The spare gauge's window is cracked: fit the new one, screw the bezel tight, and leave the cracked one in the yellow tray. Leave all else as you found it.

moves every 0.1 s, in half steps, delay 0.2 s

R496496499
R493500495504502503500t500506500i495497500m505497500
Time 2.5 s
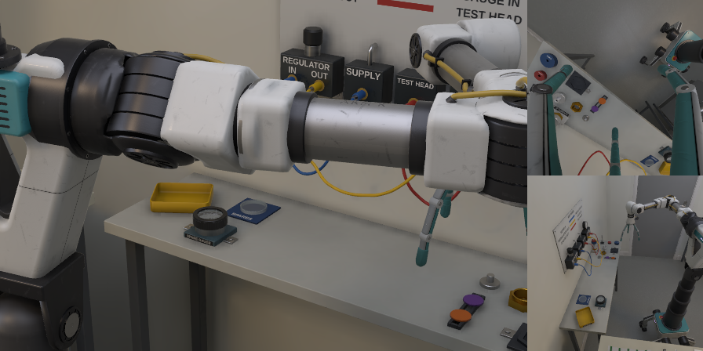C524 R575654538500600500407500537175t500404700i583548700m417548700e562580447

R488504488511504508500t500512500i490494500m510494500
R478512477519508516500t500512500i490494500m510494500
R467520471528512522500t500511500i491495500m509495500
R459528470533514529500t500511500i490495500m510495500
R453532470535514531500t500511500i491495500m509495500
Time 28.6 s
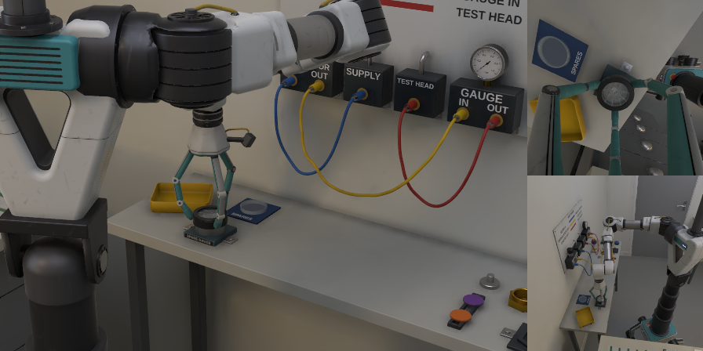C524 R472702655500600500450500413064t500462698i534520699m466519699e535590602

R499496496500356498500
R499494496500358498500e495482505
R500494498500366500500
R500494498500404500500
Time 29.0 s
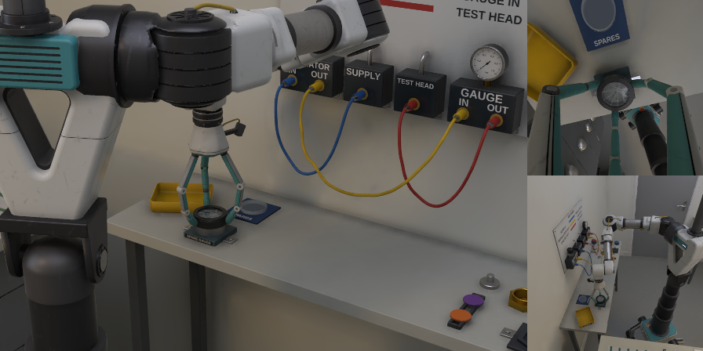C524 R471702655500600500530500405064t500462698i534519699m467519699e534587603

R500496498500446500500i468483491
hold
hold
hold
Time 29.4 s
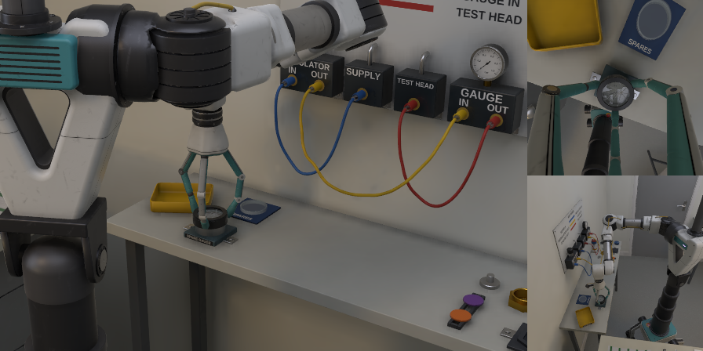C524 R471702655500600500579500439064t500462698i534519699m467519699e533585603

hold
Rt500511499i484491497m517493497
R500494498502504500500t500499500i500500501m500500501
R500496498502514500500i501500500m499500500
R500496498500530500500t500499500i501501500m499501500
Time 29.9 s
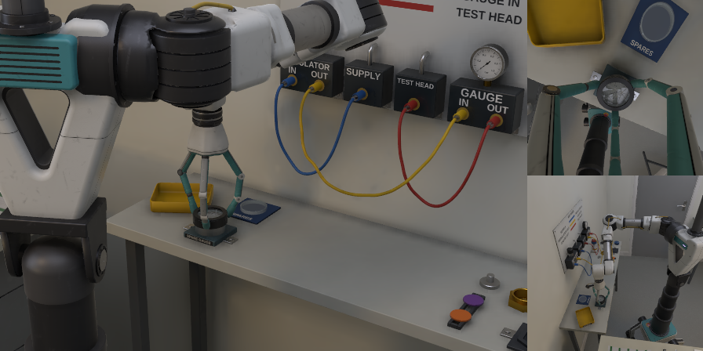C524 R471702655500600500581500441065t500461699i535520699m466520699e533585603

R498498498500566500500t500499499i501501499m499501499e502504498
R498498500500602500500t500498500i502502500m498501500
R498498498500628500500t500498500i502502500m498501500
R498498498500640500500t500498500m498501500
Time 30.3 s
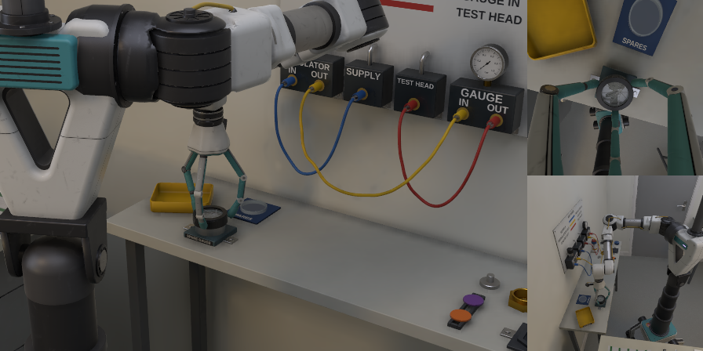C524 R472702655500600500565500424070t500458698i536521699m464521699e534586603

R498498498500642500500t500499500m498501500e505516495
R496498497500644500500t500499501
R496498497500642498500
R496498497500642500500e505514495
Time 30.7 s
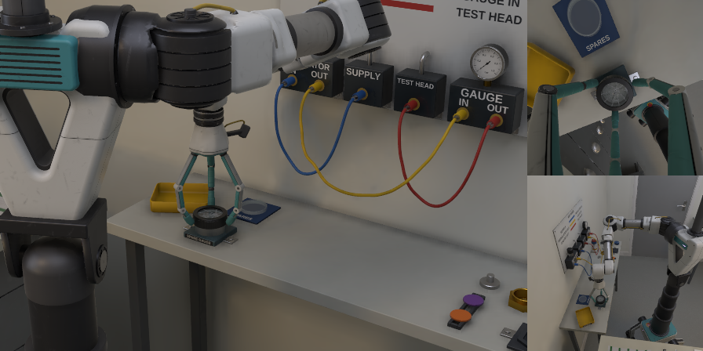C524 R472702655500600500492500400075t500456699i538522700m462522700e535588602

R498496500500642500500
R498496500500642500500
R498498498500644500500
R498498498500642500500e505520493
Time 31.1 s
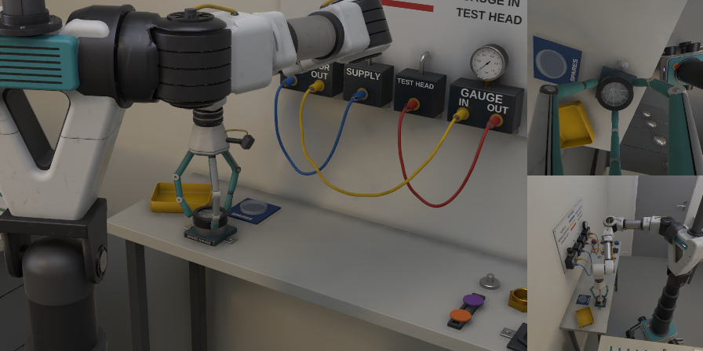C524 R472702655500600500422500438076t500456699i538522700m462522700e536591601

R498498498500642500500
R498498498500642500500
R498498498500644500500e503518494
R496498499500644500500
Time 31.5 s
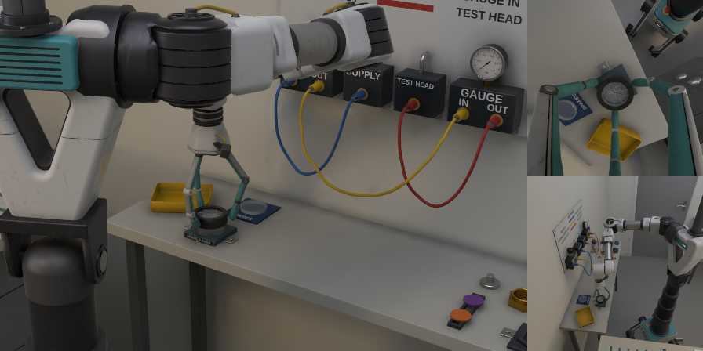C524 R472702655500600500401500515076t500456699i538522700m461522700e537594600

R496498497500642500500
R496498497500642500500e503520493
R498498498500642500500
R498498500500642500500
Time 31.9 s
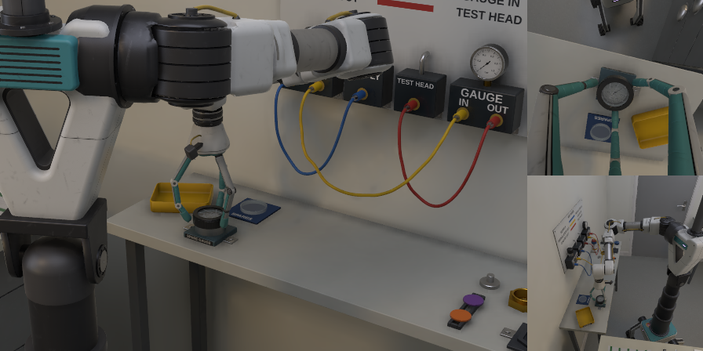C524 R472702655500600500444500583076t500456699i538522700m461522700e537597599

R498498500500642500500e503520493
R498498500500642500500
R498496498500644500500
R498496498500644500500e504522491
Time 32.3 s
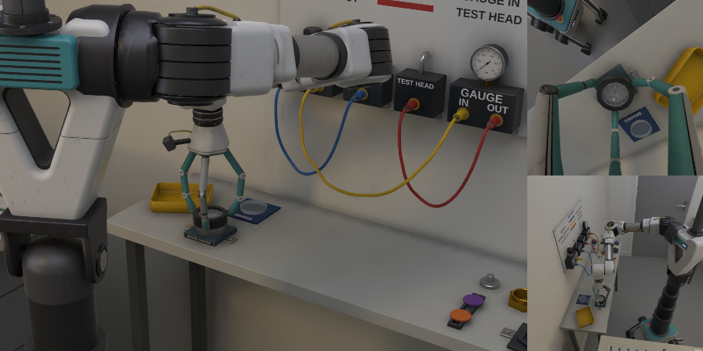C524 R472702655500600500523500597076t500456699i538522700m461522700e537601598

R496498497500642498500
R498498500500642498500
R496498497500642498500e502522490
R498498498502636500500
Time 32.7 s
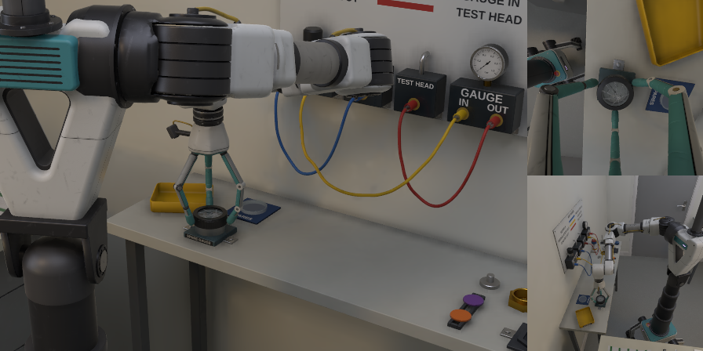C524 R472702655500600500587500550076t500456699i538522700m461522700e538604597

R498498498502598500500
hold
hold
hold
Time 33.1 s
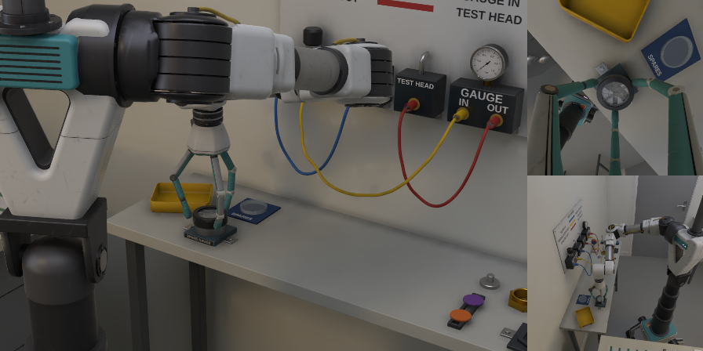C524 R472702655500600500598500482076t500456699i538522700m461522700e538608595

hold
Rt500503500i498498500m502499500
Rt500505500i496497500m504497500
Rt500505500i496497500m504497500
R498498498500496500500t500505500i495498500m504498500
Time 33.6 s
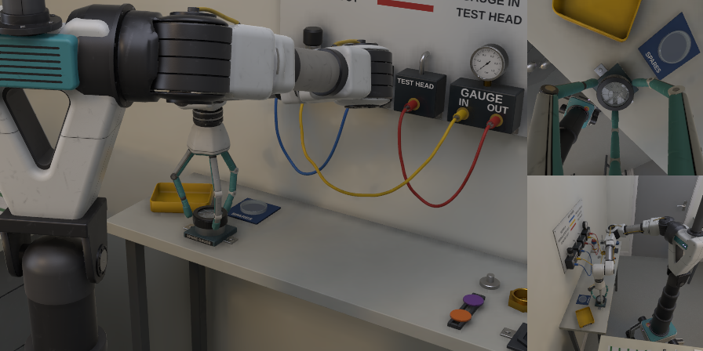C524 R472702655500600500598500478075t500456700i538522700m462522700e538609595

R498498498500486500500t500507499i491495499m509495499
R498498498500470500500t500523495i471483492m529484492
R498498498500434500500t500538488i454473482m546474482e501484506
R498496498500398498500t500541487i450471479m550471479
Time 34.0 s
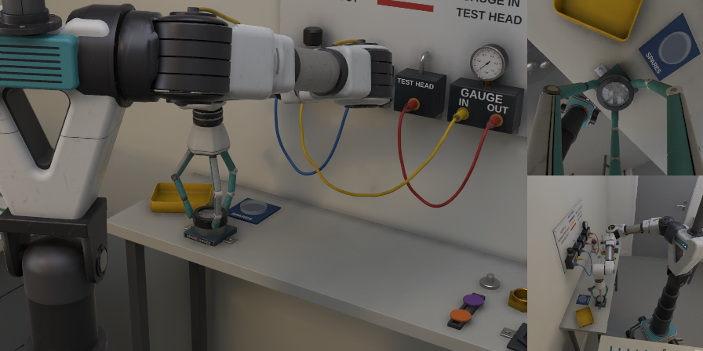C524 R472702655500600500598500481067t500460700i534520700m465520700e538608595

R498496498500370498500t500537489i454473481m546472482
R498496498500360500500t500534490i457474483m543473483e500474508
R500496498500356500500t500532491i459475485m541474485
R500496498500356500500t500531492i460476486m539475486
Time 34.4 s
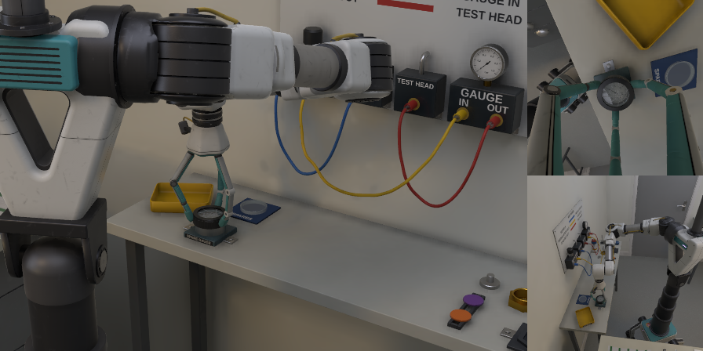C524 R471702655500600500596500529064t500463699i533520699m467520699e538606596

R498496498500356500500t500530492i461476486m539476486e498476508
R498496500500356500500
R498496500500356500500m538476486
R498496500500356500500
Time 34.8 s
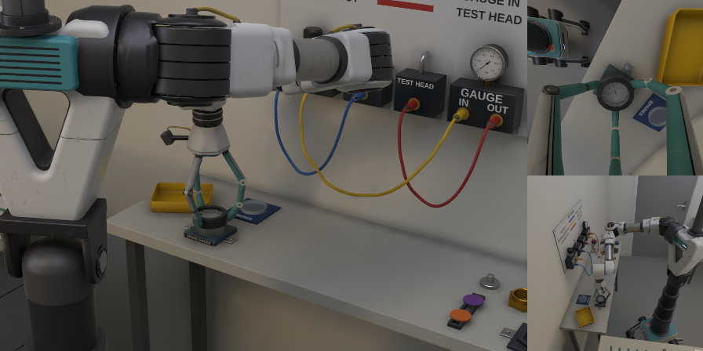C524 R472702655500600500544500590064t500462698i533520699m467520699e538602597

R498496500500356498500t500531492m539475486e497478507
R498496500500356498500i460476485
R498494500500356498500
R498494500498356500500e497476507
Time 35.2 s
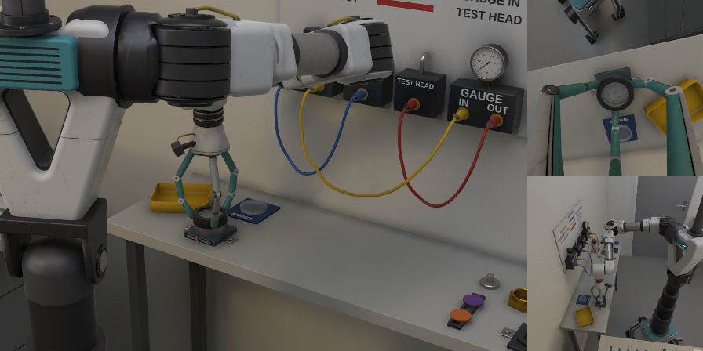C524 R472702655500600500463499593064t500462698i533519699m467520699e538599598

R498492498498356500500
R498492498500356500500
R496492497500356500500e497480506
R496490497500356500500e497476506
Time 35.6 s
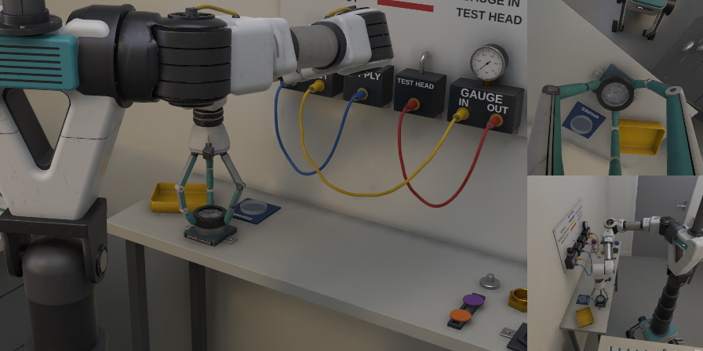C524 R472702655500600500406500535064t500462698i533520699m466520699e537595600

R496494497500356498500e497476506
R498496498500364498500
R498496500500402500500
R498496498500446500500
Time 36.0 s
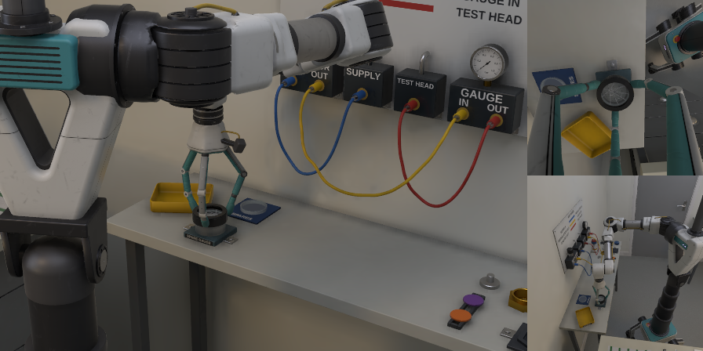C524 R472701655500600500411500455064t500462698i533520699m466520699e536591601

hold
hold
hold
hold
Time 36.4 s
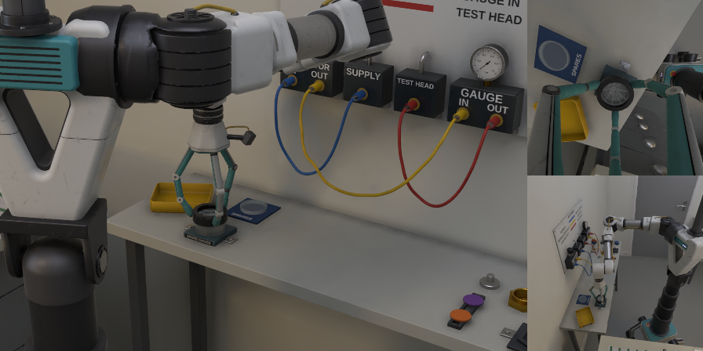C524 R472701655500600500438500421064t500462698i533520699m466520699e536590601

R498478498
R503460494
R520452479500506500500
R544460460500512500500e549476457
R566478444500524500500e562480441
